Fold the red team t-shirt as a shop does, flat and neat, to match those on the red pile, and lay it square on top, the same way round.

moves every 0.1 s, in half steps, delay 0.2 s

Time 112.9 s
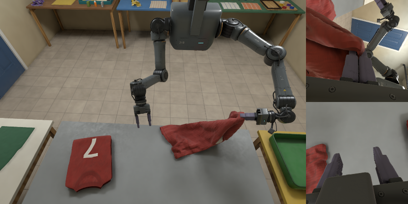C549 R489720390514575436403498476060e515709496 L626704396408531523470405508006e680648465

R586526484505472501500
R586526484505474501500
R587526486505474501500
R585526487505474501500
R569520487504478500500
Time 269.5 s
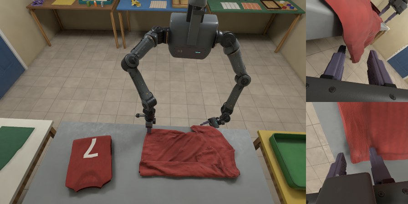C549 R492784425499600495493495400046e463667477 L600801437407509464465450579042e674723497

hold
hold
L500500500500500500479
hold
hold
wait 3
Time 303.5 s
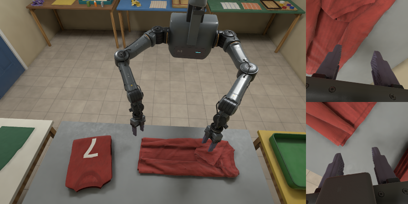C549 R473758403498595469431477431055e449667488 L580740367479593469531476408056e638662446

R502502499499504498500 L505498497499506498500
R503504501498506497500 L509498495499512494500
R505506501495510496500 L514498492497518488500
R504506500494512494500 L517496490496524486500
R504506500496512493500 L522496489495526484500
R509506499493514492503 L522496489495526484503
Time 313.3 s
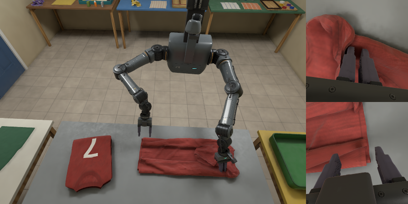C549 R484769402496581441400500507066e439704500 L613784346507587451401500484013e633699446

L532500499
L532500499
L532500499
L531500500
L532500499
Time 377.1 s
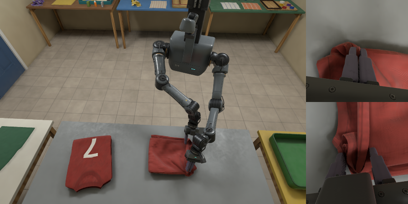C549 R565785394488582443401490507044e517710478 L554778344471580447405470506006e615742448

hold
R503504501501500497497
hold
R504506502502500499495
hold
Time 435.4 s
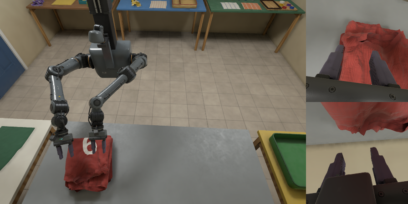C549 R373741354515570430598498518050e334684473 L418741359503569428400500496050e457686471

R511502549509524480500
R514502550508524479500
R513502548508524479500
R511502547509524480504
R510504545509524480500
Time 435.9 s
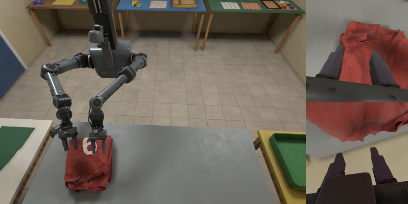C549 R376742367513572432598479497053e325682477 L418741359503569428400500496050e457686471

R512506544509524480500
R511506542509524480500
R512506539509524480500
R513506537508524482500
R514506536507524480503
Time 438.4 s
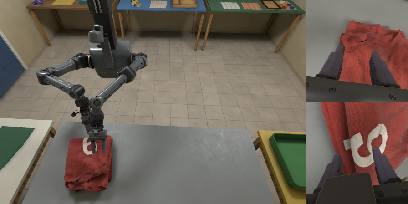C549 R391758405516582445511443419058e315693477 L418741360503569428400500496050e457686471

R501514490497500502500
R502516487e507502496
R501518486496502500500
R500516484496502500500
R501518486496500500500
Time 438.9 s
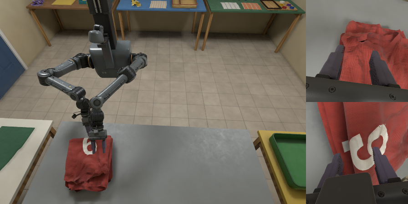C549 R392761402515580442512440421058e317694476 L418741359503569428400500496050e457686471

R501516486496500500497
R501516486497502502500
R501518486497502502500
R501518486496500500500
R499516487496500500500
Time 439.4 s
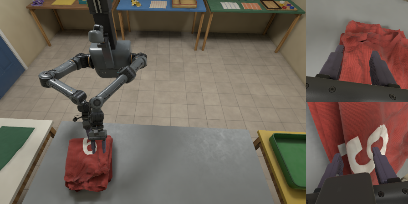C549 R392766398513578439511438423055e318698474 L418741359503569428400500496050e457686471

R498512489
R501510490498500501500
hold
hold
hold
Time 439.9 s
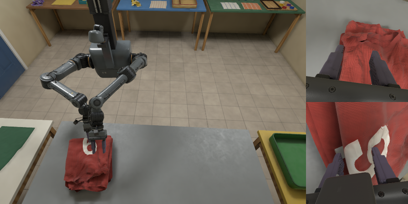C549 R392769395513577437512436424055e319700473 L418741359503569428400500496050e457686471

hold
R500500500500500500492
hold
hold
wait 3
R500500500500500500493
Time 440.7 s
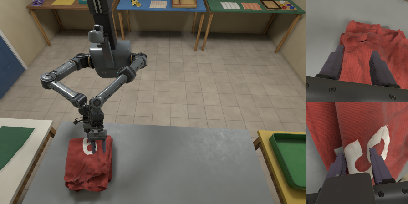C549 R392769395513577437512436424047e319700473 L418741360503569428400500496050e457686471

hold
R500500500500500500492
hold
R500500500500500500492
hold
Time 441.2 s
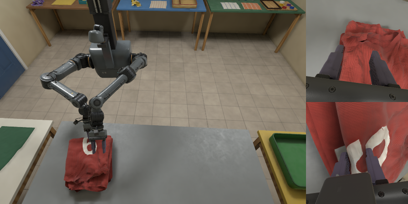C549 R392769395513577437512436424032e319700473 L418741360503569428400500496050e457686471

hold
hold
R500500500500500500492
hold
hold
hold
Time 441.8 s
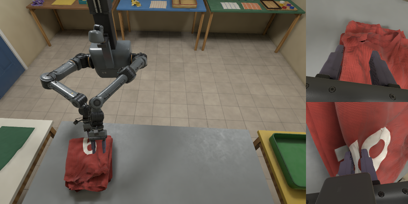C549 R392769395513577437512436424016e319700473 L418741359503569428400500496050e457686471

R500500500500500500492
R500500500500500500492
R500500500500500500495
hold
hold
hold
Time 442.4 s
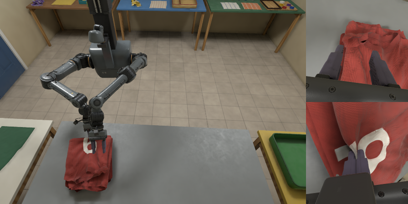C549 R392769395513577437512436424004e319700473 L418741359503569428400500496050e457686471

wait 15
R500500504497500499500
R500500507
R497500511
R497498514497500499500
R499498514
R499500514497500499500
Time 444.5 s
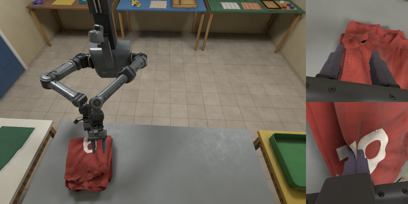C549 R391769397513576436511435425004e317700474 L418741359503569428400500496050e457686471

R498500515497500499500
R498500515497500499500
R498500515496500500500
R498500515497500499500e493494504
R498500515497500499500
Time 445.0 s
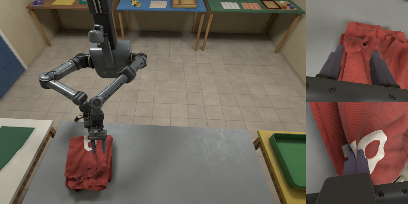C549 R391769401513573433511432428004e315700475 L418741359503569428400500496050e457686471

R498498515497500499500
R498500515497500499500
R498500515497500499500
R499500514497500499500
R498500513497500499500
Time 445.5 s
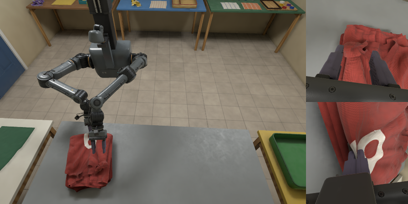C549 R390769405514571431510430430004e312700477 L418741359503569428400500496050e457686471

R498500513497500499500
R499500510
hold
hold
hold
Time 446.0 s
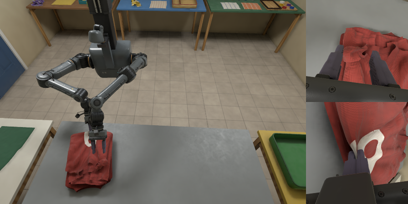C549 R390769408514569429510428431004e311700477 L418741360503569428400500496050e457686471

hold
R498500501 L502506499500500500496
R499500503 L503512498500500500488
R499500503 L503520498497500499500
R499498503 L503524498497500499480
R499498505 L505526497497500499500e514518492
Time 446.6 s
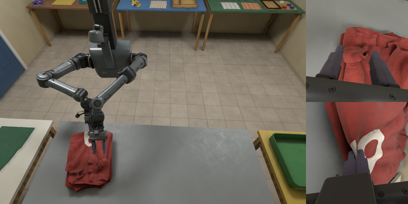C549 R390769408514569429510428431004e311700477 L419744359503569427400500496050e458687471

R499500505 L502526496497500499489e515522494
R498500504 L504526495e510522494
R499500505 L504526495498500501496
L504526495
R500500504 L502528496500502500497
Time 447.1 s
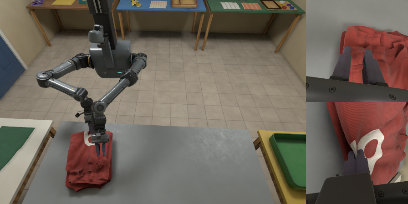C549 R390768409514569429510428431004e310700478 L420751358503567426400500495021e461692469

R499500505 L504526495
R499500505 L504524495
R500500504 L502520496
R500500504 L501516497
hold
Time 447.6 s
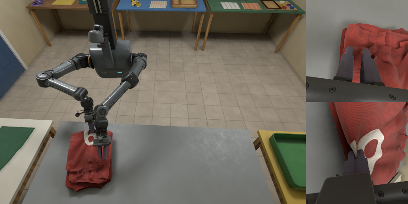C549 R389768410514569429510428431004e310700478 L421758357503567426400500496018e461696468

hold
hold
hold
L500504500
L500510500
L499516498
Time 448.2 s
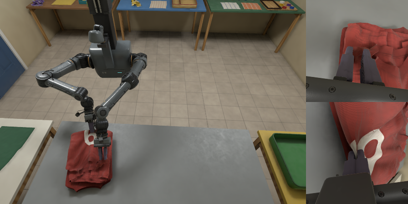C549 R389768411514569429510428431004e310700478 L421759356503567426400500496018e461697468

L499520498499498498500
L500520500e501520497
L500520500500500500497e507520496
L503518498500500500508e508518498
L502510499
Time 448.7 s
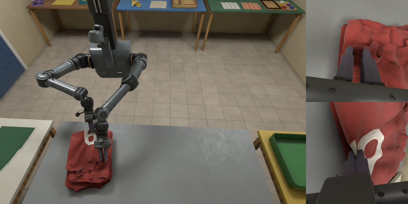C549 R389768411514569429510428431004e310700478 L421764356504567426400500496018e461701467

L500506500
hold
hold
hold
hold
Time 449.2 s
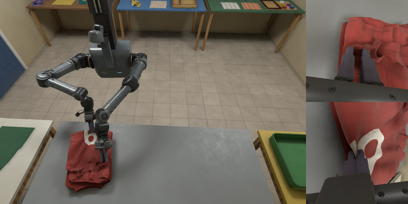C549 R390768411514569429510428431004e310700478 L421765356504567426400501496016e461703466

hold
L500502500
L500506500
L500510500
L500510500
L500510500
L500510500
L500510500
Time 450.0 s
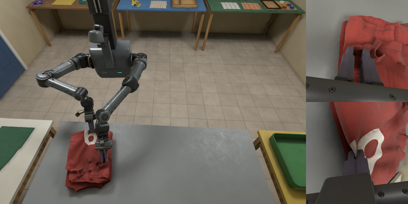C549 R389768411514569429510428431004e310700478 L421767356504567426400501496016e461704466

L500512500
L500512500
L500510500501500502500
L500506500
L500504500
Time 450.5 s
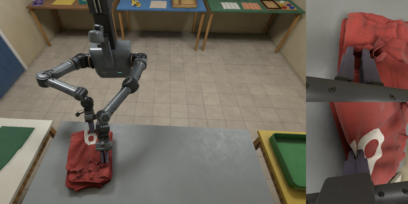C549 R389768411514569429510428431004e310700478 L421770355504567426400500496016e461706466

hold
hold
hold
L501500497
L501500495497500499500
L501500490497502499500
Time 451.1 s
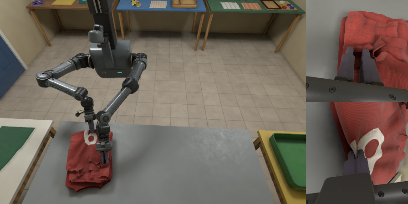C549 R390768411514569429510428431004e310700478 L421771355503567426400500496016e460706466

L502500487497502499500
L502500487496502500500
L503500486
L505500485497502499500
L502500485496502500500
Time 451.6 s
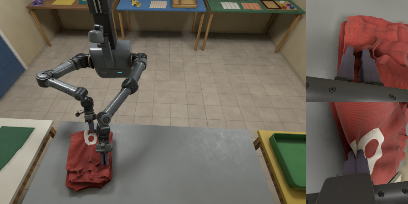C549 R389768411514569429510428431004e310700478 L422771352502565424400500497016e459708466

L502500485
L503498486497500499500
L502498487496502500500
L503500486496502500500
L505500485
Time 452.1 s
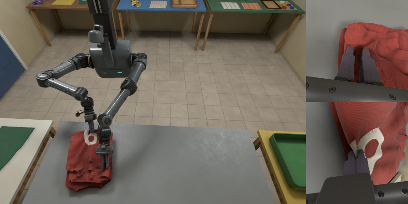C549 R389768411514569429510428431004e310700478 L422770348502563422400500498016e457711467

L501500486497502499500
L500500488496502500500
L502500492
hold
hold
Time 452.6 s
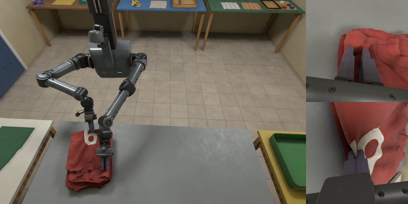C549 R389768411514569429510428431004e310700478 L423770345500560420400500500016e454715467

hold
L500494500
L501486502
L499478503
L500474504500498500503
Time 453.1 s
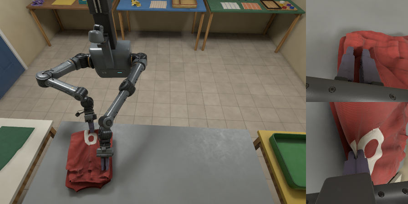C549 R389768411514569429510428431004e310700478 L423769344500560420400500500016e454714467

L499474505502498499500
L500476507502500499511
L499478510503500501500
L501480513504498500520
L500482516504498500500
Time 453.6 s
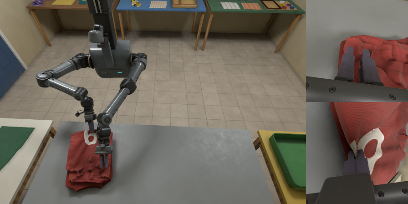C549 R389768411514569429510428431004e310700478 L423762346501561421400500499027e457708467

L501484521505498501508e521480497
L500482523505498501500
L501484525504498500508
L500486528504498500500
L501490530506498499504
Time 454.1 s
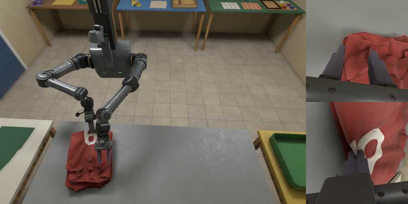C549 R390768411514569429510428431004e310700478 L423757352502564423400500497052e462701467

L499490526504498500500
L500494519
L499498510503500501500
hold
L500500500
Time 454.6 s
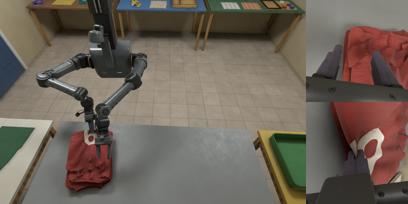C549 R390768411514569429510428431004e310700478 L423755358503567426400500496056e467697467

hold
hold
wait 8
L501504495498500501500
L503508489497498499497
L504512484497498499500
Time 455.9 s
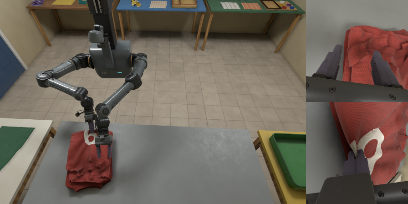C549 R389768411514569429510428431004e310700478 L423755357503567426400500496056e467697467

L502514480496498500500
L502518480495498499500
L502518480495498499500
L501520483494498501496
L502522487494498501500
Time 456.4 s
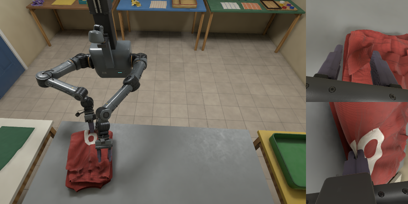C549 R389768411514569429510428431004e310700478 L424759352505564423400501494053e462703466

L503522489
L501522490
L499524491
L499526494499500498500
L501520497
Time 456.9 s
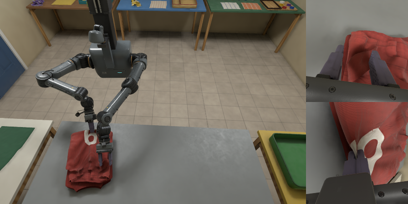C549 R389768411514569429510428431004e310700478 L425766349505562422400500493049e459709466

L499516498
L499508498
hold
hold
hold
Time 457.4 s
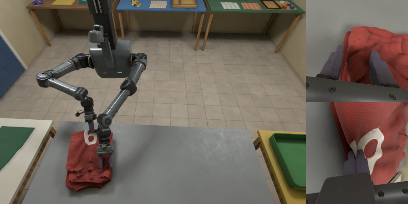C549 R389768411514569429510428431004e310700478 L424769348506561421400500493049e457712467

hold
L500500500500500500493
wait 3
L500500500500500500494
hold
hold
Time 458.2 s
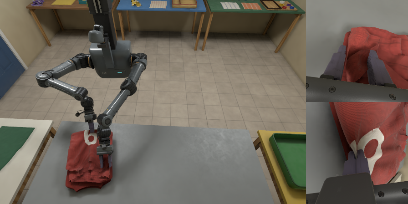C549 R389768411514569429510428431004e310700478 L424769348506561421400500493036e457712467

hold
L501500502500500500493
hold
hold
hold
L500500500500500500494
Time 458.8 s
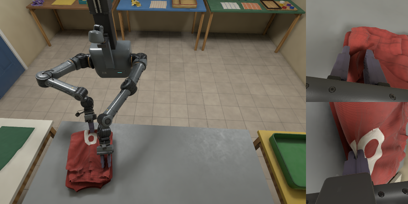C549 R390768411514569429510428431004e310700478 L425769348506561421400500493029e457712466

hold
hold
hold
L500502500500500500494
hold
hold
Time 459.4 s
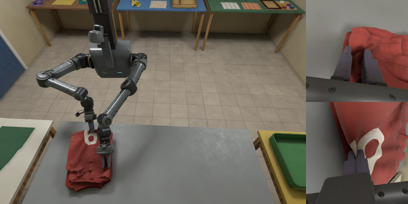C549 R389768411514569429510428431004e310700478 L425769348506561421400500493017e457712466

hold
L500500500500500500492
L500500500500500500492
L498500501500500500495
hold
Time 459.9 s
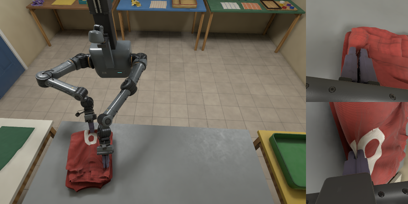C549 R389768411514569429510428431004e310700478 L425769348506561421400500493008e457712466

L500500500
hold
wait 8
L500498500
L500494500
L501490497
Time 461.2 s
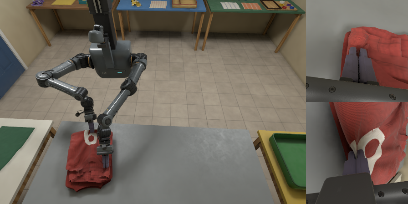C549 R389768411514569429510428431004e310700478 L425769348506561421400500493006e457712467

L502488496
L501490495501498502500
L501490495
L501492495500500500500
L501494495497502499500
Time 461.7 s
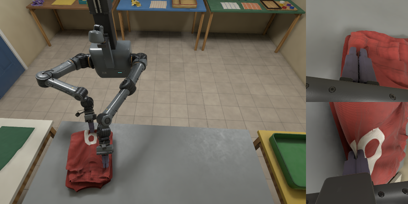C549 R389768411514569429510428431004e310700478 L425766347506562422400499492006e455712467

L503496493497502499500
L504494491497502499500
L500494488497504499500
L503496489497504499500
L504498491497502499500
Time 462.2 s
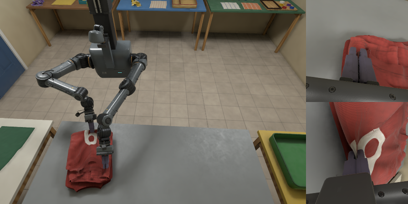C549 R390768411514569429510428431004e310700478 L425764345505560420400500494006e454713467

L505498492497502499500
hold
hold
L499500498
hold
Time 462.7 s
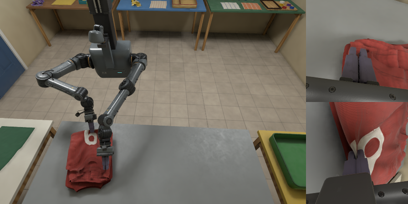C549 R390768411514569429510428431004e310700478 L426764343504559419400500496006e454713467

hold
hold
R500500500498500501513
hold
hold
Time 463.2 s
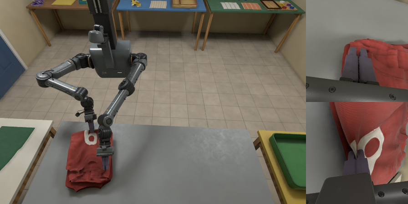C549 R389768411514569429510428432004e310700478 L426764343504559419400500496006e453714468

hold
R500498500500500500509
hold
R498498501500500500506
R499496503
